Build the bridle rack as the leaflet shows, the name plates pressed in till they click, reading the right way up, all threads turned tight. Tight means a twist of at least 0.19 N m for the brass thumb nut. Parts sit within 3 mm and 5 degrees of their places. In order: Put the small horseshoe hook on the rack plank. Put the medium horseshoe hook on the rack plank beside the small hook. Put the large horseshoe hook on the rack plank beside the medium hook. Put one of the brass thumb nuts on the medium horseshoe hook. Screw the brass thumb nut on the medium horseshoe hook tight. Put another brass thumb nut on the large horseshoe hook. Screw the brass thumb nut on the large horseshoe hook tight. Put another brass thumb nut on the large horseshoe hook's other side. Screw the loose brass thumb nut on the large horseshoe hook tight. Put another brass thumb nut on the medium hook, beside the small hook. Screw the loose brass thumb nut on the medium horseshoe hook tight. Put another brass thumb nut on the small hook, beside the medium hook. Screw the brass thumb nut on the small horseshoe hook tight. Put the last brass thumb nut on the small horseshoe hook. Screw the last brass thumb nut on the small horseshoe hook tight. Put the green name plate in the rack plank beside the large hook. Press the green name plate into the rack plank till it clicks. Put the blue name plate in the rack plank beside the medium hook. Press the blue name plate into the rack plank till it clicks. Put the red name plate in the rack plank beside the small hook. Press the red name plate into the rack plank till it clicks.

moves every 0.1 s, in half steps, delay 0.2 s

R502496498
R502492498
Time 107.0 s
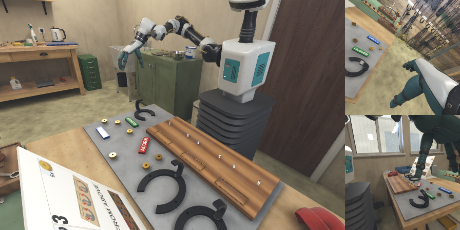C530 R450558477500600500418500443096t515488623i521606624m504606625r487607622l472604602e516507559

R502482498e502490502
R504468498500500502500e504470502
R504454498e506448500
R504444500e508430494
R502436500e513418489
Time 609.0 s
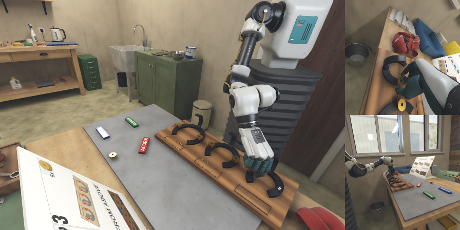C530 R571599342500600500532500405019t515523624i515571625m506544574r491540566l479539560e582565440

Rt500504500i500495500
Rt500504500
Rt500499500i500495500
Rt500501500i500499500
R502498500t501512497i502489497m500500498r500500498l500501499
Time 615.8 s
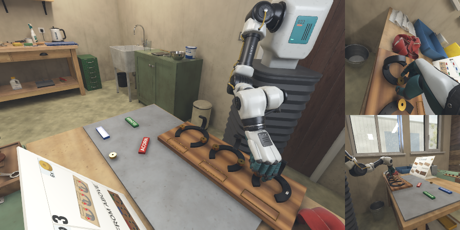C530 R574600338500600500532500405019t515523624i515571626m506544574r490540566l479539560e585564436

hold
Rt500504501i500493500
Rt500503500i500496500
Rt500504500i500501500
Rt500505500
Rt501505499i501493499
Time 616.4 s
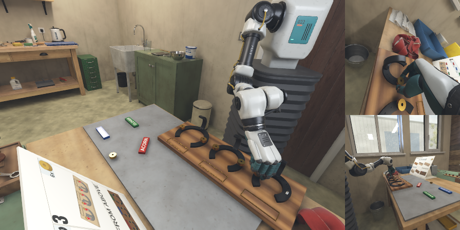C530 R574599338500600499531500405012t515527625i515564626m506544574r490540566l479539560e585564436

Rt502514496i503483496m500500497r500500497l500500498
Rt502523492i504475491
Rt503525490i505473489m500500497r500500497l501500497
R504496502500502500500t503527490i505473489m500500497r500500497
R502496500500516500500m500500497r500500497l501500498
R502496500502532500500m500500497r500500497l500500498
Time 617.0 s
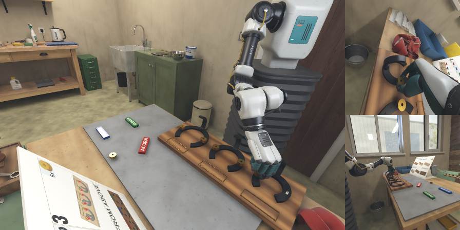C530 R574600338500600500532500405008t515530624i515562625m507544571r490540563l479539557e585564436

R502496500502540500500m500500497r500500497l500500498
R500496502500542502500
R500496502500542502500t507527490m500500497r500501497l500501498
R500496502500544502500
R498496502500544500500t511527490m500500497l500501498
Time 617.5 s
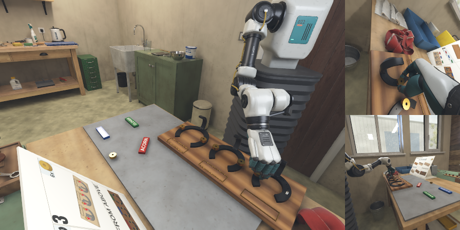C530 R574600338500600500506500400008t510530624i515561625m507544567r490540559l479539554e590566437

R500496502500542500500
R506496502500532500500t510527490i505476490m500501498r500501499l500501499
R508496500500522500500
R508496500500516500500
R508496500500514500500t511526490r499501499l500501499
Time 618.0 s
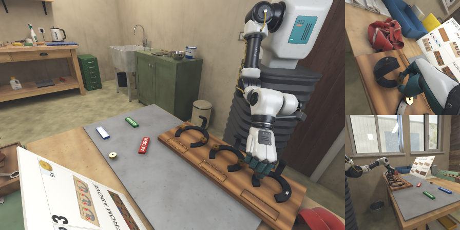C530 R573600338500600500477500403006t511531624i515560625m507544564r490541557l478541552e597567438

R508496500500514500500
R508496500500514500500
R508496500500524500500
R508496500500532500500
R508496500500530498500t513525491r500501500
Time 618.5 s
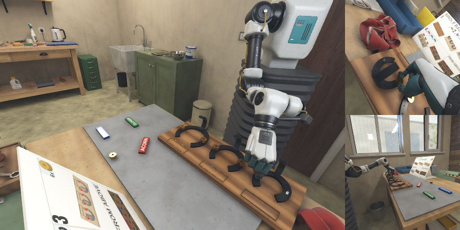C530 R573600338499600500465500406006t510531624i516560625m507545563r490542556l478542551e600567437

R508496500500522498500
R508496500500516498500t516525490
R512494497500514498500
R512494495500514500500t503519492i504482491
R508494494500516500500i503485493
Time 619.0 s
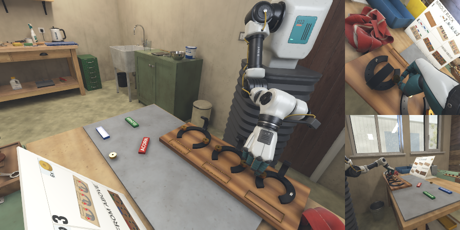C530 R573600339500600500446500416000t517539622i517549622m507545563r490543556l478542551e604566436

R506494494498524500500t499493503i499506504m499498511r500497510l501497509
R506494496498532498500i499505504
R506496496498538500500i499503502
R506498500500542500500t501503500i500497500
R504498500500542500500t503515496i502488495m500501499r500501499l500500499
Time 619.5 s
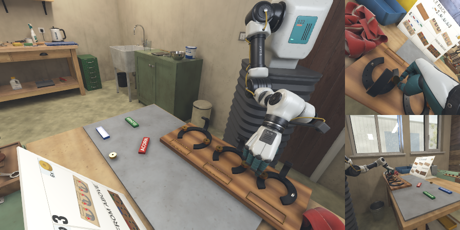C530 R573599338500600500431500428000t514534624i516554626m506543573r490540565l479539559e607565434

R504498500500542498500t504524491i504480490m501500497r500500497l501500497
R504496498500542500500t505526489i504478487
R506496498500540500500i504480489m500500497r500500497l501501497
R506494498500528500500m500500497r500500497
Rt504499502i498506502m500500504r500500503l500500503
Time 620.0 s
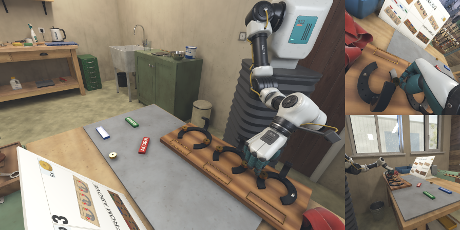C530 R573600339500600500412500452000t511541622i517548624m507543571r490540563l479539557e610562429

Rt505499503m500500505
Rt505500502
Rt505503500i500496499
R504494500t505500499i501497499
R504488500500500500500t505492500i500506500
R502478500t504484501i498516501
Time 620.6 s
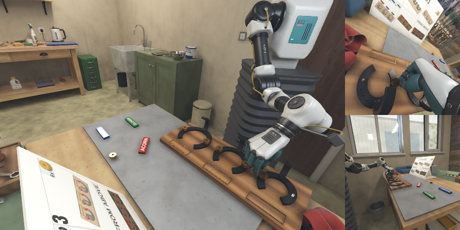C530 R573599339499600500407499464000t511542624i516554625m506543574r490540566l479539559e611561427

R504468500t504482501i498518500
R504468500t504484501i499513500
R504476502
R502484502t500498500
hold
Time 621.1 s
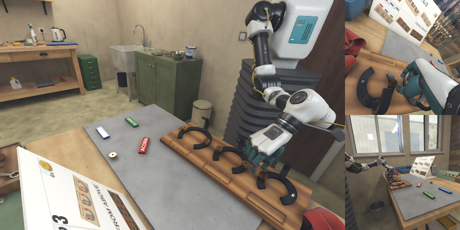C530 R573595339499600500407499464017t515524624i515569625m506544574r490540566l479539559e611560426

hold
hold
R504498502500488500500t500502500i500499500
R504498500500476500500
R506498500500456500500t500501500
R506496498500440500500
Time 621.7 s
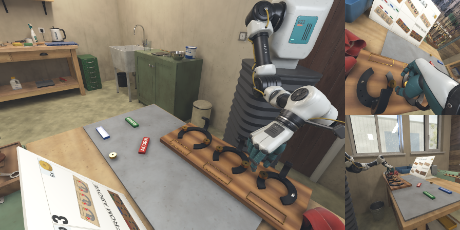C530 R573593339499600500408499462020t515522624i515571625m506544574r490540566l479539559e611560426

R508498500500428500500
R506498500500426500500
R508498500500426500500
R508496498500426500500
R508496498500424500500
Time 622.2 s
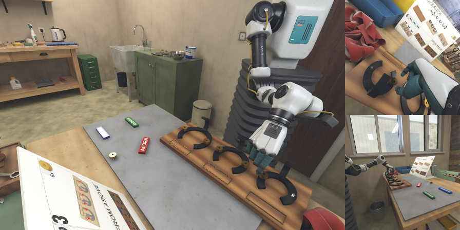C530 R575594338500600500435500424019t515523624i515571625m506543574r490540566l479539559e607564433

R506498498500426500500
R506498498500426498500
R508498498500426498500
R508496498500426498500
R508498498500428500500
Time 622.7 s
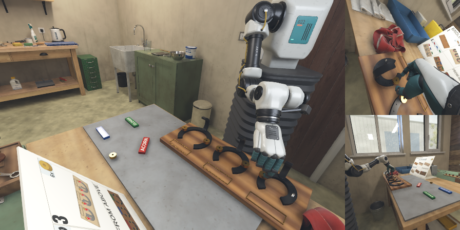C530 R576594337499600500490500401019t515523624i515571625m506543574r490540566l479539559e597566436

R506502498500434500500
R506512500500444500500
R506520500500464498500
R504524502
R502518502
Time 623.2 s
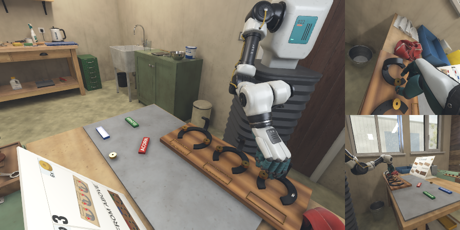C530 R577595337499600500544501410019t515523624i515571625m506543574r490540566l479539559e586562432

R502510502
hold
R502500502
hold
hold
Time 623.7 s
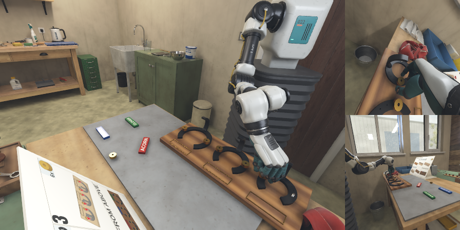C530 R577600337500600501550500414019t515523624i515571625m506543574r490540566l479539559e585561432

Rt500505500i500496500
hold
Rt500505500i500495500
Rt500505500i500495500
Ri500495500
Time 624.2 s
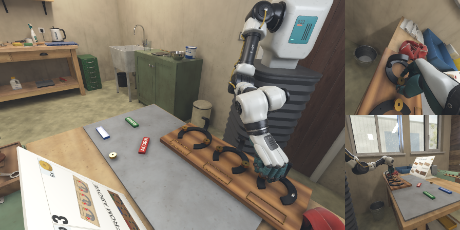C530 R577600337500600500550500413013t516527624i516567625m506543574r490540566l479539559e585561432

Rt499500500i500495500
Rt500505499i500495499
Rt501513496i502488496m500500497r500500498l500500498
Rt502521493i503481493r500500497
Rt502522492i503480492m500500497l501500497
Rt501522492i503479492m500500497r500500497
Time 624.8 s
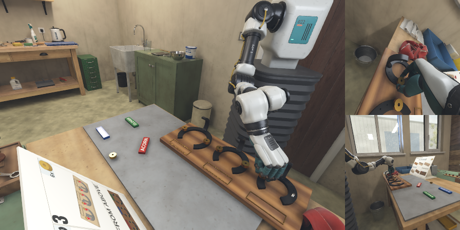C530 R577600337500600500550500413008t516530624i516563625m506544573r490540565l479539558e585561432

Rm500500497r500500497l501501498
R498496504t501521493m500500497l500500498
R496496506m500500497r500500497l500500498
R490496509
R485496513m500500497r500501497l500501498
R479496519500502502500
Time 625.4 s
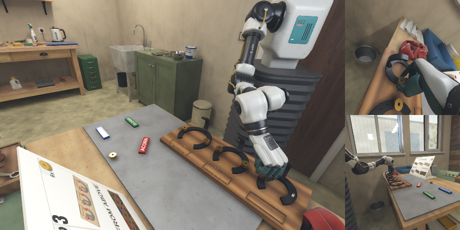C530 R577600337500600500550500413007t516531624i515563625m507544568r490540560l479540555e584562432

R473496523t500517494m500500497r500501498l500501498
R467496524500504502500
R467496524
R467496526502504502500m500501499r500501499l500501499
R469496526
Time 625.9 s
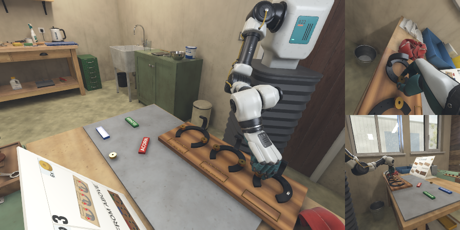C530 R573600339500600500549500413006t516534624i515566626m507544564r490541557l478541552e581562435

R469496526502504502500
R471496525r499502499
R471496523
R473496521
R477496519502502502500
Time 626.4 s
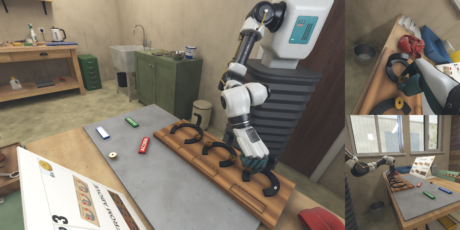C530 R567600344500600500547500412006t516534624i515566626m507545563r490542556l478542551e575563440

R481496515
R487496511
R492496510500502502500
hold
hold
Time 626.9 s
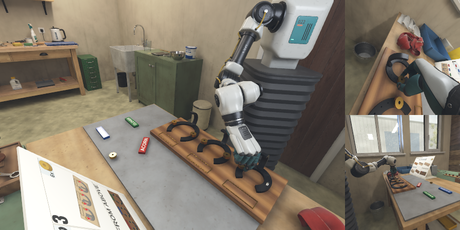C530 R563600347500600500546500411006t516534624i515567626m507545563r490543556l478542551e571562443

hold
Rt499515495i504475491
R498496502502502500500t500508498i502487497
R504496496500506500500t501500500i500500501
R508496492500506502500t500498500i500502500
R508496494500504502500t500497500i500505500
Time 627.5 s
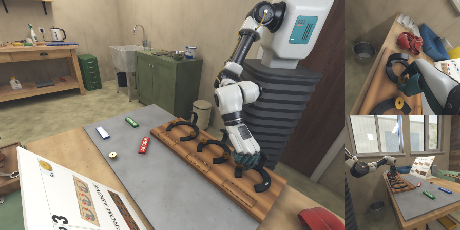C530 R563600347501600500545500411007t515533624i515566626m507545563r490543556l478542551e571562443

Rt500493499i500506499m500500502r500499502l500499501
Rt500493499i500503499m500500506r501496503l501497503
Rt499493500r500499505l500499504
Rt499497501i500499500m500500506r500499504l501499503
Rm499499505r500501505l500501504
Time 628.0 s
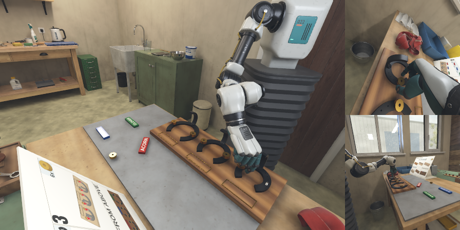C530 R564600346500600500543500410018t515524624i515572625m507545567r490541558l478540553e573563442

Rt500501500i500499500m499500502r500499505l501499504
R502496502m500500502r500499504l501499504
Rt500506500i500495500m500500503r500499503
Rt500505500
Ri500495500
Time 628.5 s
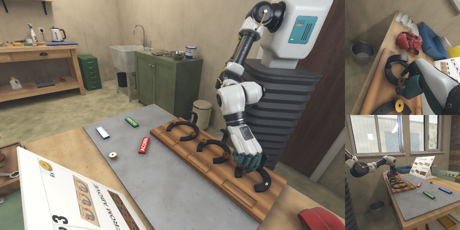C530 R564600346500600500543500410019t515523624i515571625m506544572r490540565l479539559e573563442

Rt500505500i500495500
Rt500499500i500495500
Rt500499500i500495500
hold
Rt501511497i502490497m500500499r500501499l500500499
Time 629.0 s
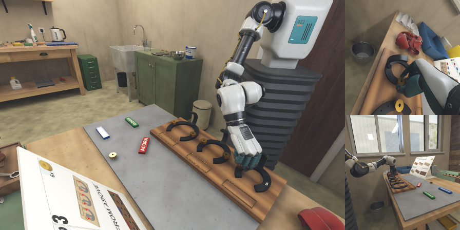C530 R564600346500600500543500410012t515527625i515564626m506544575r490540566l479539559e573563442

Rt502522494i503482493m500500497r500500497l500500498
Rt503528490i505475489l501500497
R502496502500502500500m500500497r500500497
R502496502500514500500m500500497r500500497l501501497
R502496502500530500500m500500497r500500497
R502496502498540500500m500500497r500500497l500500498
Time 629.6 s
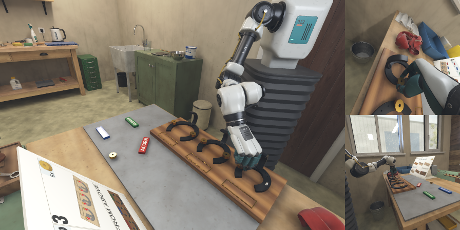C530 R564600346500600500542500409008t515529624i515561625m506544571r490540563l479539557e573563442

R502496500498542500500m500500497r500500497l500500498
R502496500500542502500
R500496500500542502500t507526491m500500497r500501497l500501498
R500496500500542502500
R500496500500540500500t511526491m500500497
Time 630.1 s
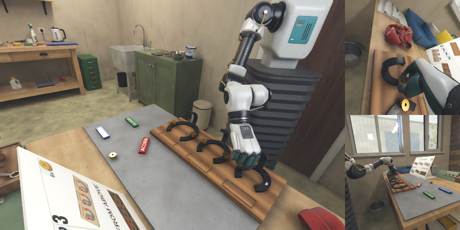C530 R564600346500600500516500401008t511529624i516561625m506544567r490540559l479540553e578566445

R500496502500532500500m500500497r499501499l500501499
R500496502500524500500
R500496502500516502500t514527490i503477490m500501499r500501499l500501499
R500496502500516502500
R500496502500516502500t516527490r500502499
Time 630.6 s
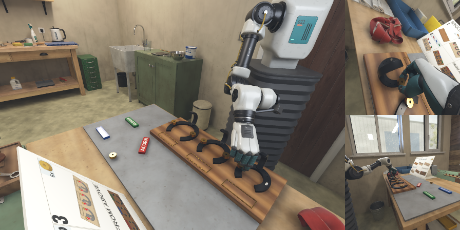C530 R564600346500600499486499401007t507530623i517560625m506544563r490541557l478541551e585568446

R500496502500516500500
R502496502500498500500t517527490
hold
Rt518527490i502478491
hold
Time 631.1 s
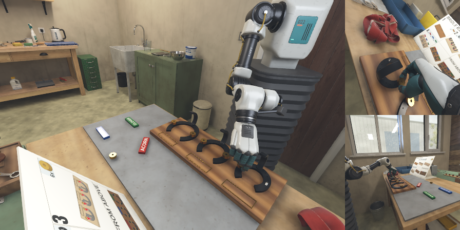C530 R564600346500600499481499402008t508530624i517560625m506545563r490543556l478542551e587568445

Rt518528490
Rt515521493i503483494
Rt505507499i501494499
Rt500499500i500501500
Rt500497500i499503500
Rt500495500i499505500
Rt504491500i499510499m500498503r500498504l500499504
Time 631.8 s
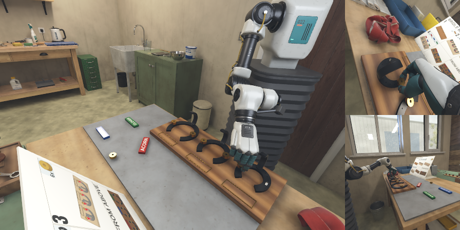C530 R564600346500600499482499402011t508528624i516563626m506545563r490543556l478542551e587568445

Rt505493500m500499503l500499503
Rt505497500i500505500m500499508r500498507l501498506
Rt503500500m500499507r500500504l500499503
Rm500500506r500500504l500500503
R502492500t501501500m500500504r500500502l500500502
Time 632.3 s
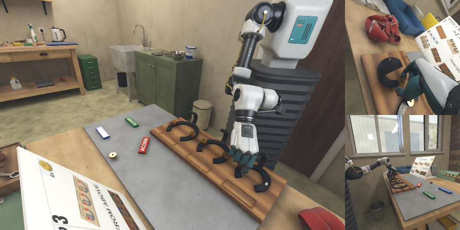C530 R564600346500600499481499402023t513520624i515573625m507544569r490541561l478540556e587568445

R502476500r500500502
R498456502500502500500r500500502
R473436513500514500500l501500501
R445426523500528500500r500499501
R410434536500544500500
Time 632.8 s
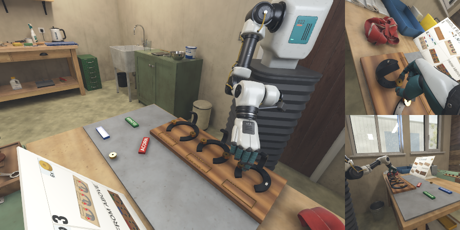C530 R564596346500600499481499402022t514521624i515573625m507543574r490541565l478540558e586568445

R388450543500554500500
R378464548500560500500
R376466548502560502500
R390470545502556502500
R408474538502546502500
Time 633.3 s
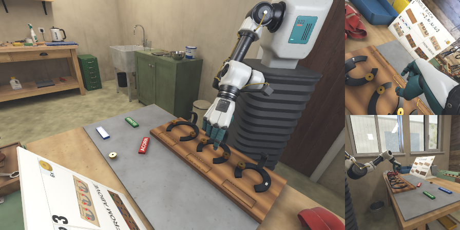C530 R540583354500600499444499417022t514521624i515573625m507543574r490540566l479540559e571564448

R435480527500534500500
R459486516500522500500
R482492507
R496496504500504502500
R502496500
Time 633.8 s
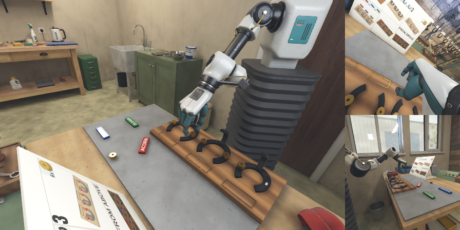C530 R522579361500600500422500438022t514521624i515573625m507543574r490540566l479540559e558558451

hold
R502496500
B503497500
B511489499
B522478498
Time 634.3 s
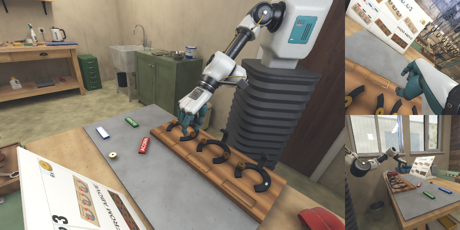C530 R521578361499600500421499438022t514521624i515573625m507543574r490540566l479540559e558558451

B533468497
B538462497
B539461497
B534466497
B525475498
